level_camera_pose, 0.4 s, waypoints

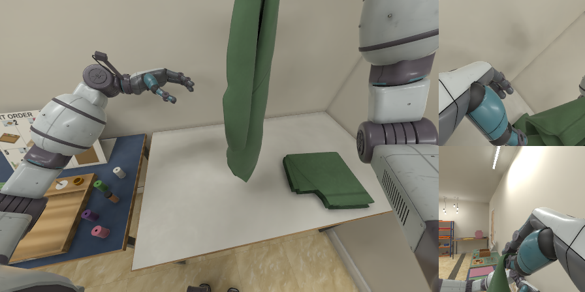R 78 -64 381, -72 57 -39, -69 -63 35, 0, tips 21 45 154, 35 61 155, 5 60 153. L -137 267 487, 87 26 -42, -44 0 -90, 86, tips 21 -5 153, 30 -111 154, 6 -111 155. Base. Camera 661, 0 76 65, 100 0 0
R520484345428557461431437535000t500500500i500500500m500500500 L466567372587526458456500410086t500500500i500500500m500500500 B500500500

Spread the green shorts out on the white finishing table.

R520484345428557461431437535001t503530488i493482492m501495497 Lm500499500
